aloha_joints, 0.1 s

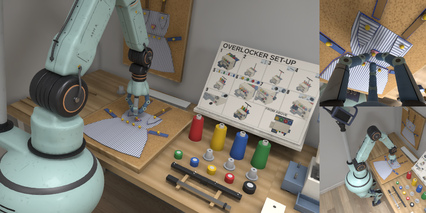R joints 2 20 126 1 26 92, 364 -10 45, -1 0 -100, -7 -100 0, 18, tips 0 -17 146, 15 8 146, -15 9 147. Torso joints 262. Base. Camera -525 -574 668, 78 40 -49, 50 -86 9
[0.028, 0.356, 2.199, 0.017, 0.446, 1.601, 0.13, 0.000, -0.017, 0.146, 0.015, 0.008, 0.146, -0.015, 0.009, 0.147, 0.262, 0.000, 0.000, 0.000]

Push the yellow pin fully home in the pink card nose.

[0.029, 0.371, 2.198, 0.017, 0.431, 1.596, 0.12, 0.000, -0.016, 0.146, 0.014, 0.008, 0.146, -0.014, 0.008, 0.147, 0.262, 0.000, 0.000, 0.000]
